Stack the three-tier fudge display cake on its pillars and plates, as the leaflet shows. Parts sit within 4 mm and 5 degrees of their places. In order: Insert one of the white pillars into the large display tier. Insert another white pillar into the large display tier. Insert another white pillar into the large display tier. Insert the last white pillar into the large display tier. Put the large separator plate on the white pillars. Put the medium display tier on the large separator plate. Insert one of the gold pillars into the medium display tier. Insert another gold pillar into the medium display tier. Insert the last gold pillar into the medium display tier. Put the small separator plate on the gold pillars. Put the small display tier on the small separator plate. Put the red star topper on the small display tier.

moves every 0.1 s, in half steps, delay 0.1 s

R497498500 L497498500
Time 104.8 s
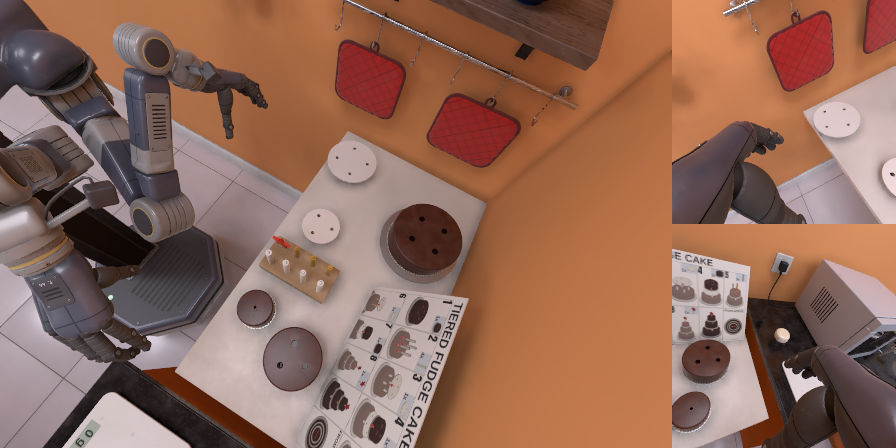C566 R439624268516598506531501405096t515488623i521606624m504606625r487607622l472604602e385626333 L464641377524595480447496415096t515512623i521394624m504394625r487393622l472396602e427650318

R497496500 L497494500
R496486499e501486498 L498484499e498488499
R497472498e501472498 L497472498e497476500
R496458499e501460498 L496460499e498464499
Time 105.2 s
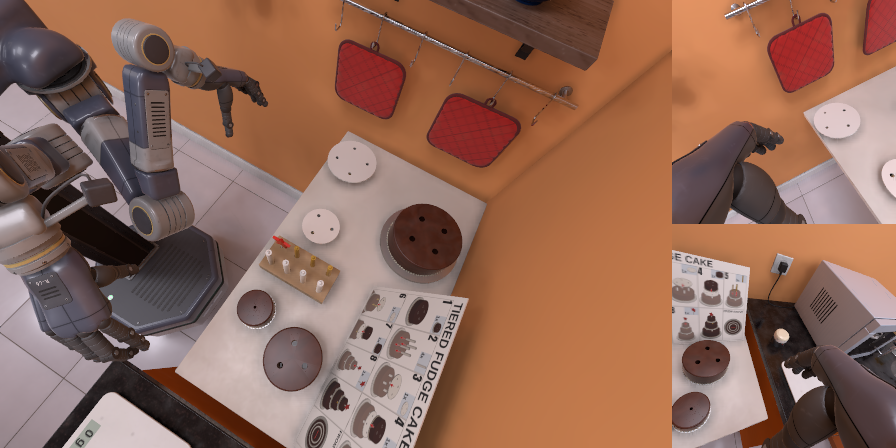C566 R439622268516598506531501405096t515488623i521606624m504606625r487607622l472604602e385625333 L465638377524595480447496415096t515512623i521394624m504394625r487393622l472396602e428648318

R497450500e502454497 L496450499e503454500
R497450500e504454495 L497448500e503452500
R497454498e502456497 L497452500e500456500
R497454498e501456498 L497454500e500458500
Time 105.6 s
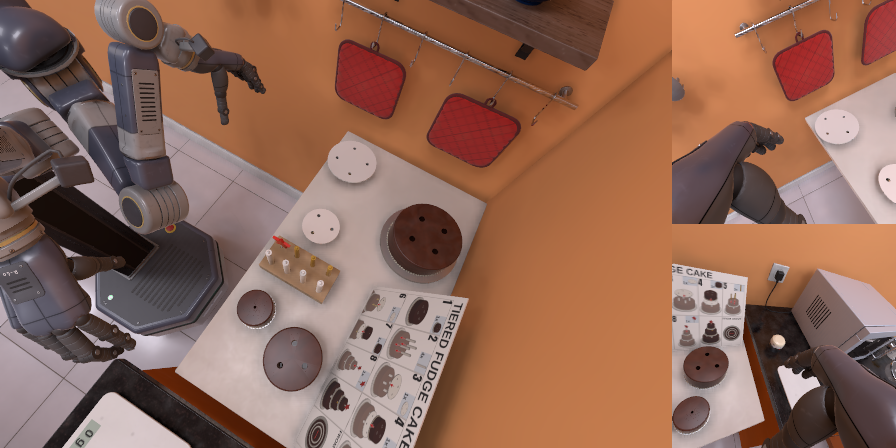C566 R439612268516598506531501405096t515488623i521606624m504606625r487607622l472604602e386616333 L465628377524595480447496415096t515512623i521394624m504394625r487393622l472396602e428639318

R496456499e501456498 L496456499e500460500
R496462499e501462498 L497460498e498464499
R497462500e501464498 L497462498e498464499
R498464499e501464498 L497464500e498466499
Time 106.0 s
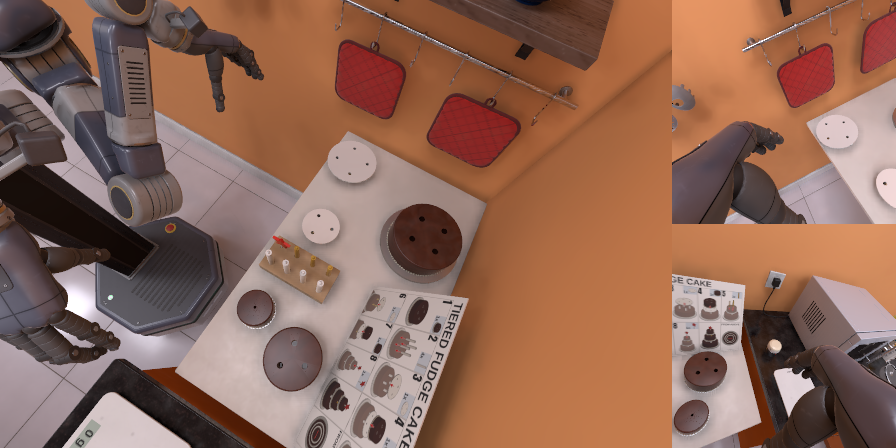C566 R439603268516598506531501405096t515488623i521606624m504606625r487607622l472604602e386606333 L465619377524595480447496415096t515512623i521394624m504394625r487393622l472396602e428629318

R497464498e501464498 L497464500e497468500
R496460499e501460498 L496458499e499462502
R496456499e501458498 L496456499e498458499
R497460500e501460498 L497460500e498462499
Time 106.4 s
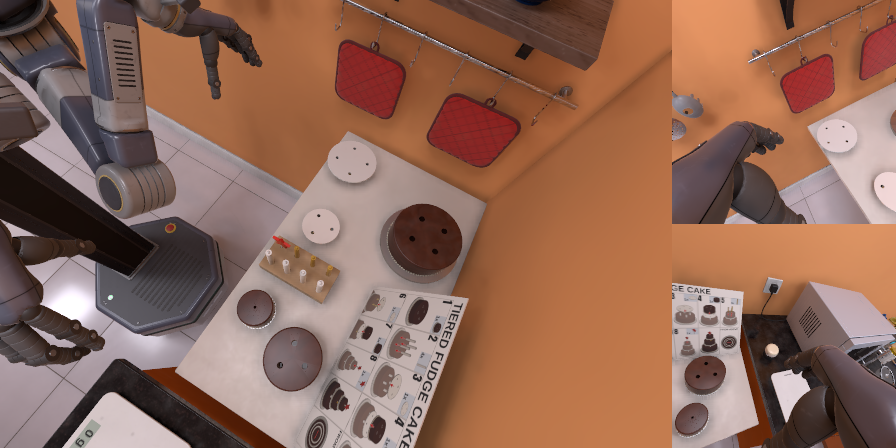C566 R439594268516598506531501405096t515488623i521606624m504606625r487607622l472604602e386598333 L464611377524595480447496415096t515512623i521394624m504394625r487393622l472396602e428621318

R497470500e500468500 L498468499e494472501
R497484500e499480502 L497482498e493488499
R496494499 L496494499
hold
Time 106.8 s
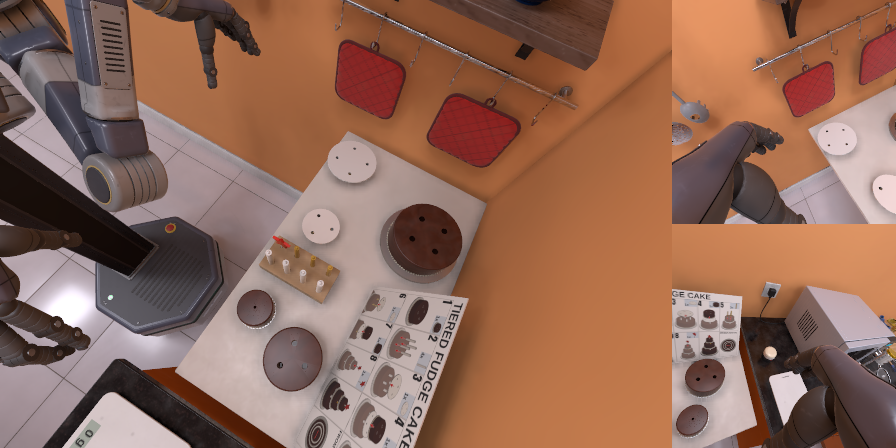C566 R439589268516598506531501405096t515488623i521606624m504606625r487607622l472604602e385591333 L465605377524595480447496415096t515512623i521394624m504394625r487393622l472396602e427614318

hold
hold
hold
hold
L502498497502500497500
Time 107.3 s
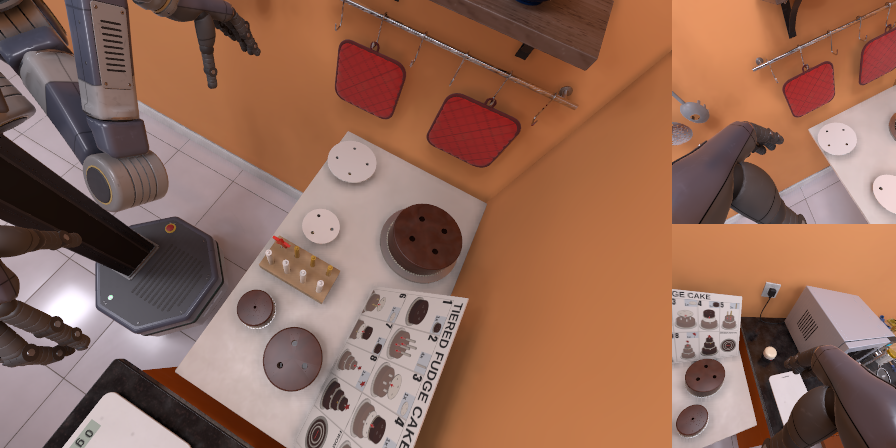C566 R439589268516598506531501405096t515488623i521606624m504606625r487607622l472604602e385591333 L465605377524595480447496415096t515512623i521394624m504394625r487393622l472396602e427614318

L511498493505502496500
L521498489509504495500
L532498482512506491500
L539500472514510488500e481546508
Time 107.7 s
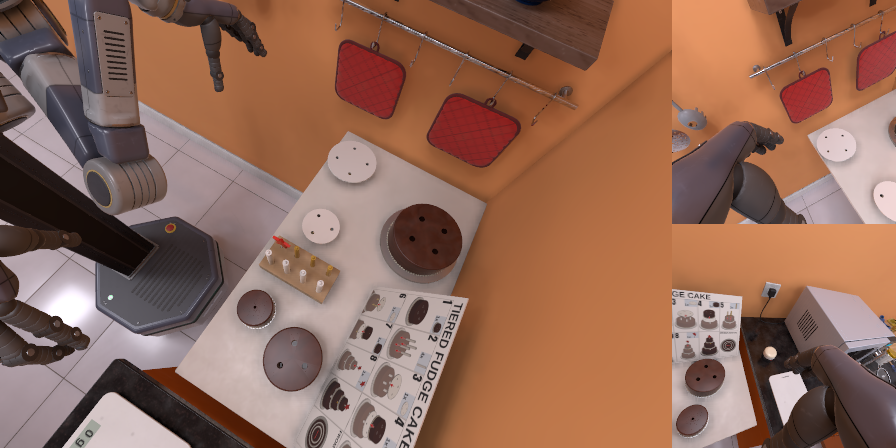C566 R439589268516598506531501405096t515488623i521606624m504606625r487607622l472604602e385591333 L468605376526595484446500416096t515512623i521394624m504394625r487393622l472396602e426617318

L546504460514514485500e476556512
L553510448513516483500e469562514
L557516436515520481500e464568517
L558524418512524481500e459570524
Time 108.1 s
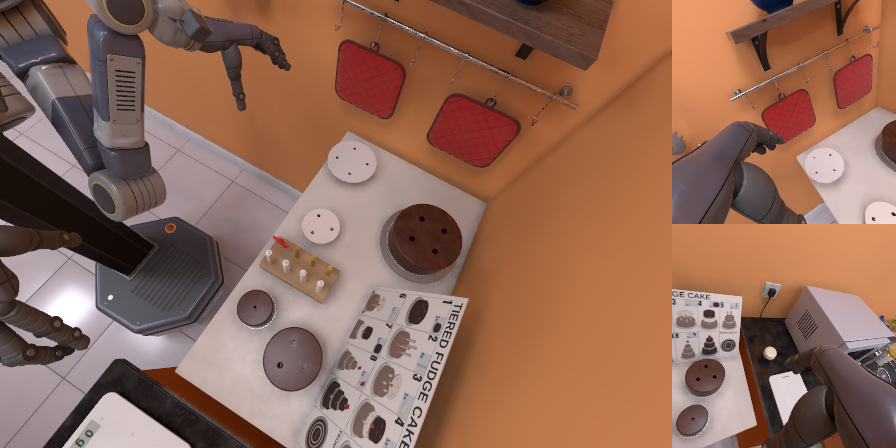C566 R439589268516598506531501405096t515488623i521606624m504606625r487607622l472604602e385591333 L480607366536593491438517424096t515512623i521394624m504394625r487393622l472396602e421628320

L553536402507528481500e453572532
L546550389502532481500e448574538
L534566377497534485500e447572545
L520582373492536491500e446568554
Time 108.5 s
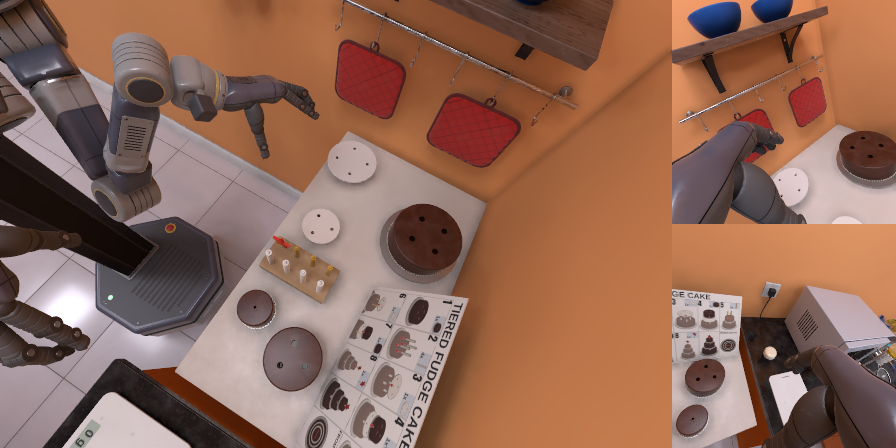C566 R439589268516598506531501405096t515488623i521606624m504606625r487607622l472604602e385591333 L491615347545589489427529438096t515512623i521394624m504394625r487393622l472396602e411644326

L507594384486534495500e444564563
L496596401481530495500e443558567
L488594425476526494500e445552571
L483590447472520496500e447546575
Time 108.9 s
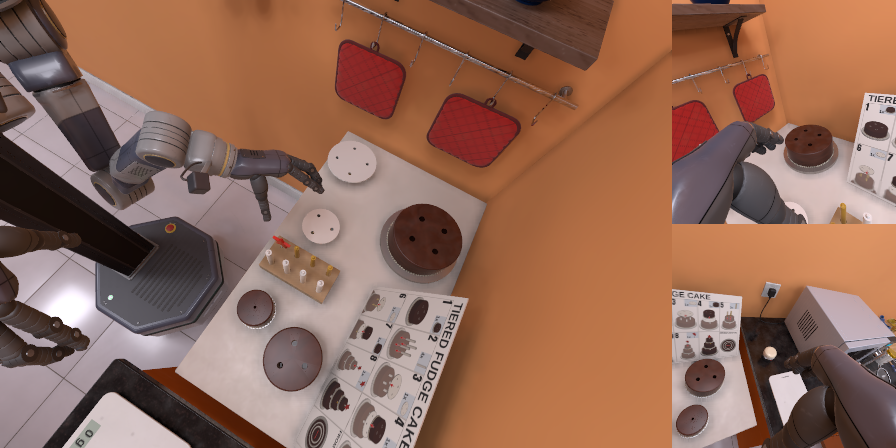C566 R439589268516598506531501405096t515488623i521606624m504606625r487607622l472604602e385591333 L494637319544584467414527456096t515512623i521394624m504394625r487393622l472396602e399658339

L478584463471516498500
L474576472470514500500
L469570481470512502500
L467562490472508506500
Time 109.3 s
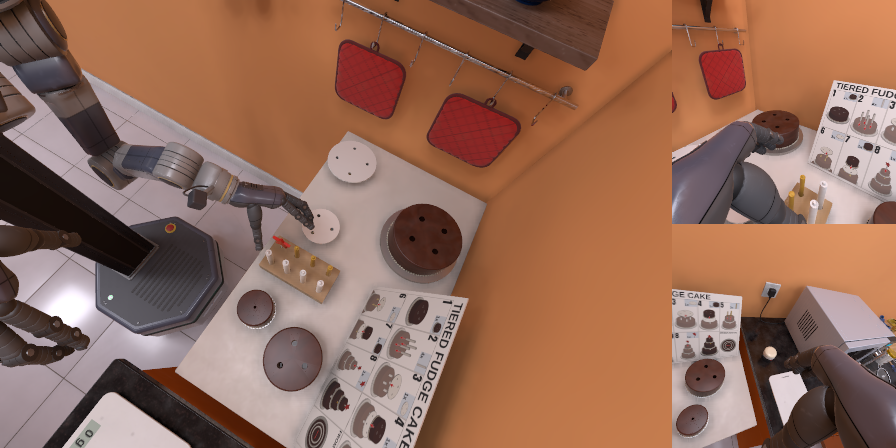C566 R439589268516598506531501405096t515488623i521606624m504606625r487607622l472604602e385591333 L489655310539574445410519462096t515512623i521394624m504394625r487393622l472396602e387666356

L470554497474506508500
L473546502475506506500
L475538506478504506500
L479530507482502507500
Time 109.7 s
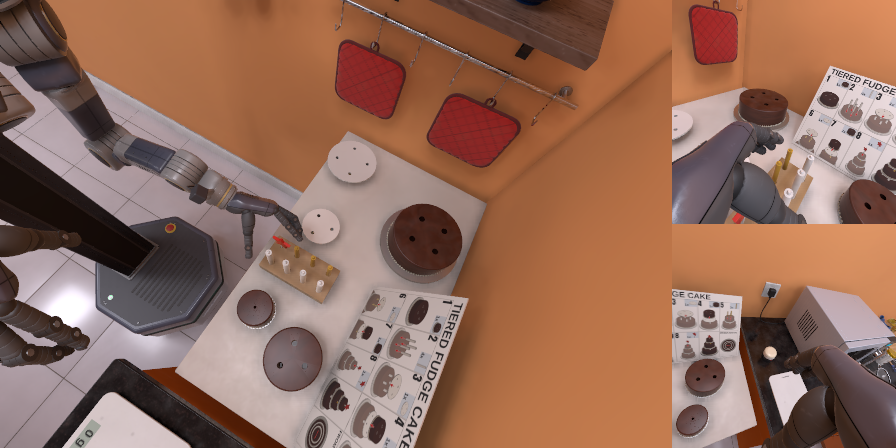C566 R439589268516598506531501405096t515488623i521606624m504606625r487607622l472604602e385591333 L483666309533563429407507464096t515512623i521394624m504394625r487393622l472396602e380668371

L482522507486500505500
L488514506490500503500
L490506503493500502500
hold
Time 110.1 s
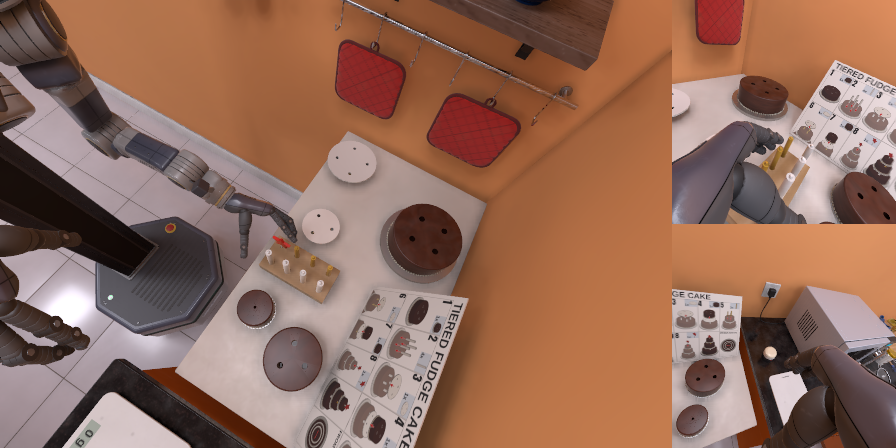C566 R439589268516598506531501405096t515488623i521606624m504606625r487607622l472604602e385591333 L480670310530557423407500464096t515512623i521394624m504394625r487393622l472396602e376668378

hold
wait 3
L496498499
L494498498
hold
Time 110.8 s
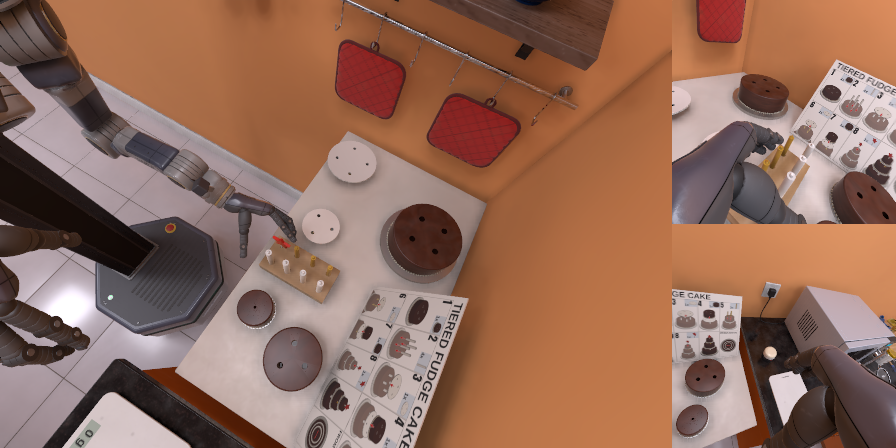C566 R439589268516598506531501405096t515488623i521606624m504606625r487607622l472604602e385591333 L480670310530556423407500463096t515512623i521394624m504394625r487393622l472396602e376668379

hold
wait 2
R498500496498502499500
R498502493497506498500
R496504489495510496500
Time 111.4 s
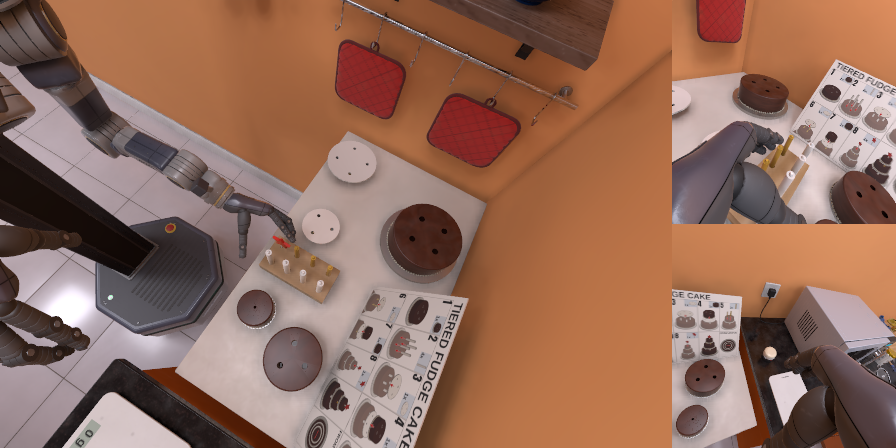C566 R439589268516598506531501405096t515488623i521606624m504606625r487607622l472604602e386591333 L479670310530556423407500463096t515512623i521394624m504394625r487393622l472396602e376668379

R495504484494512495500e510526490
R495506481492516494500e512538484 Le501500498
R496508479491518493500e511542483
R496508476487520490500e509548482 Le500492503
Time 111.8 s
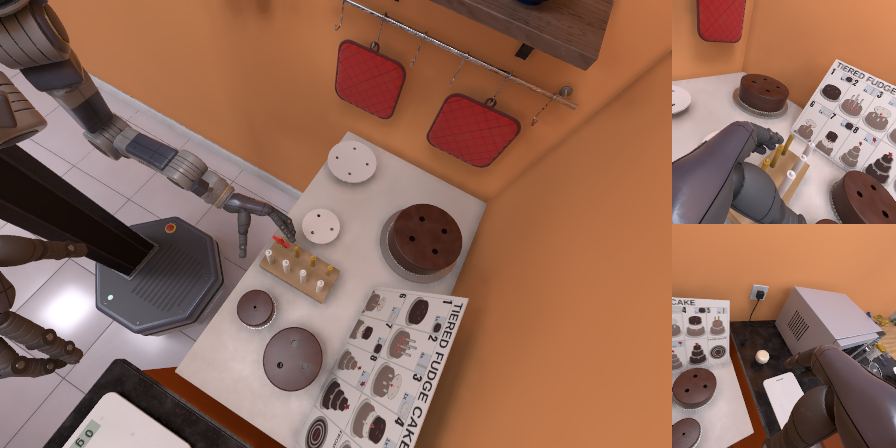C566 R439590265520598499521495402096t515488623i521606624m504606625r487607622l472604602e387597331 L479670310530557423407500463096t515512623i521394624m504394625r487393622l472396602e376669379

R492512474486522489500e509558479
R494512472485524486500e510558475
R494512472482524484500e505564471
R494514472479524484500e501572466
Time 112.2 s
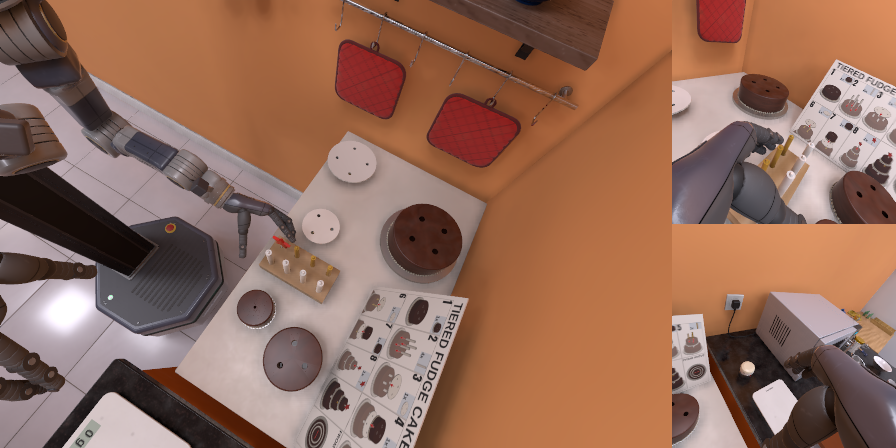C566 R439593259527595485504484401096t515488623i521606624m504606625r487607622l472604602e389609327 L479670310530556423407500463096t515512623i521394624m504394625r487393622l472396602e376668380

R492514474478524483500e498574460
R491518475477522480500e491580455
R492522478476520479500e486580453
R492526481476518479500e478578450
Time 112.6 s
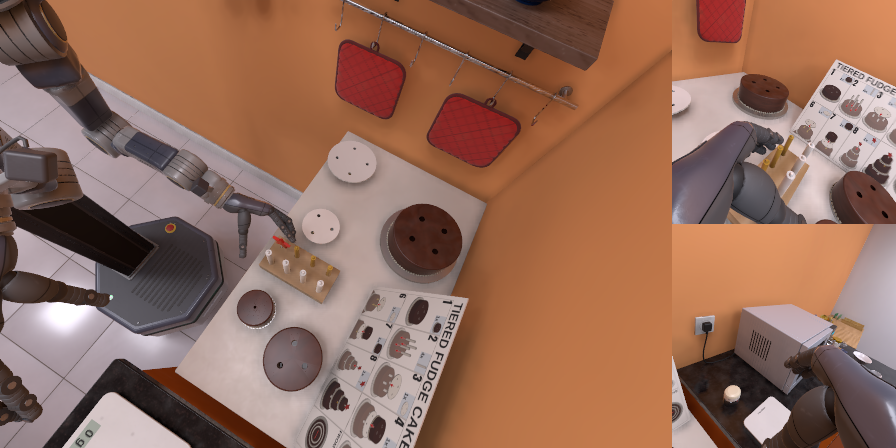C566 R438596253535587465484469406096t515488623i521606624m504606625r487607622l472604602e388625319 L479670310530556423407500463096t515512623i521394624m504394625r487393622l472396602e376668380

R491528483476516479500e473578446
R488534486477512477500e466576443
R490540490477508477500e456574443
R488544493477504480500e446570443
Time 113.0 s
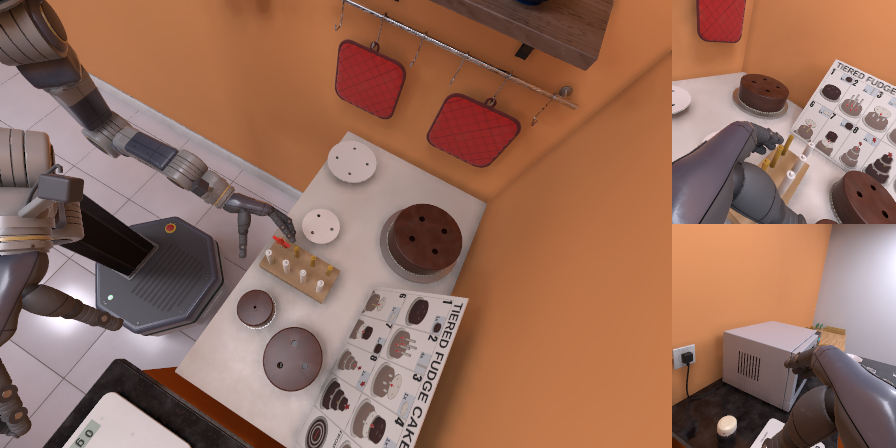C566 R438601249542574448469458415096t515488623i521606624m504606625r487607622l472604602e382642307 L479671310530556423407500463096t515512623i521394624m504394625r487393622l472396602e376668380

R487550497480500480500e438566442 L497498500
R484558501483498479500e432560445
R479564504486496482500e425554447
R477570507489492484500e420546450
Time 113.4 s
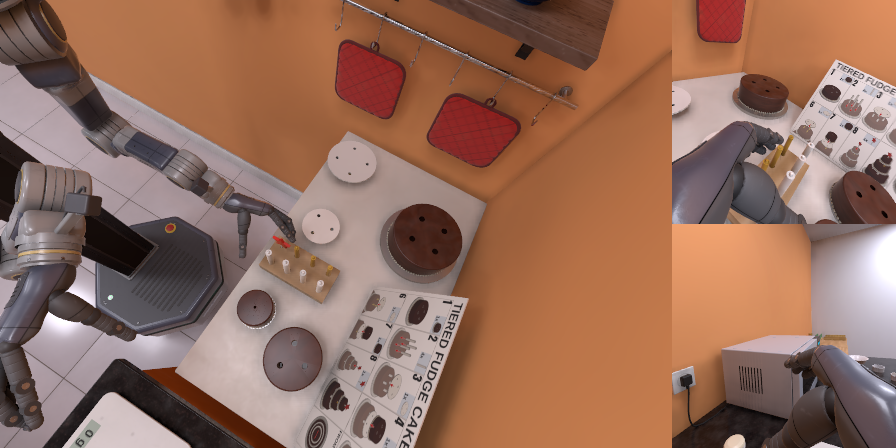C566 R435613247553555435459450424096t515488623i521606624m504606625r487607622l472604602e368657295 L479670310530556423407500463096t515512623i521394624m504394625r487393622l472396602e376668380

R473574509494490485500e416538455
R467578510497490488500e411530461
R462580513501490488500e409524465
R457580517506488489500e409516470
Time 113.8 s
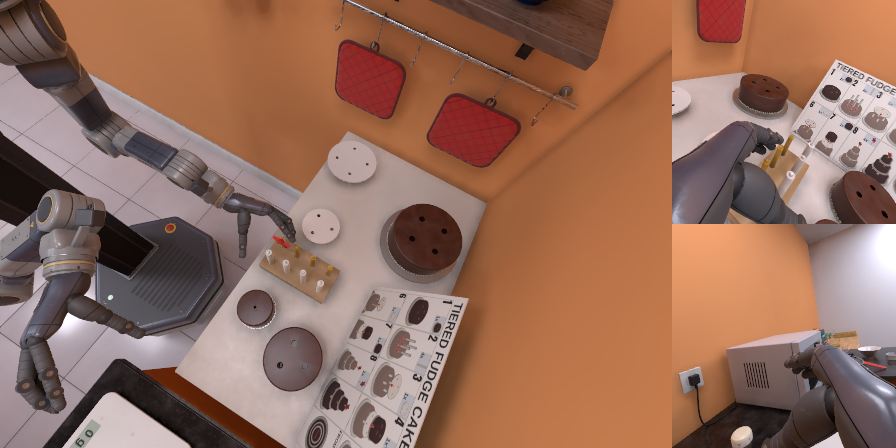C566 R430629249563545437459450424096t515488623i521606624m504606625r487607622l472604602e349666285 L479670310530556423407500463096t515512623i521394624m504394625r487393622l472396602e376668380

R451580518509488492500e409508477
R448578518513490493500
R446576521516492495500
R443572524518494496500
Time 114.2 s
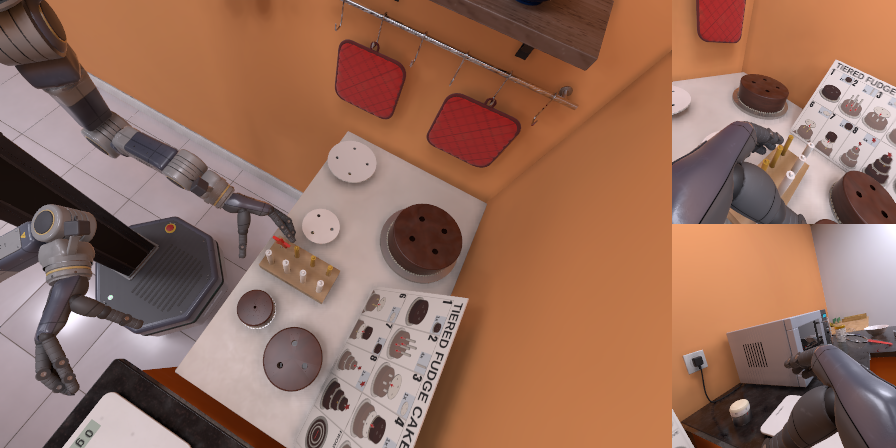C566 R420647254571545445462459417096t515488623i521606624m504606625r487607622l472604602e328668280 L479670310530556423407500463096t515512623i521394624m504394625r487393622l472396602e376668380

R440566525519494495500e421486497
R440560525521496496500e422482506
R440554525522498497500e431480507
R442548526521500499500e438478505
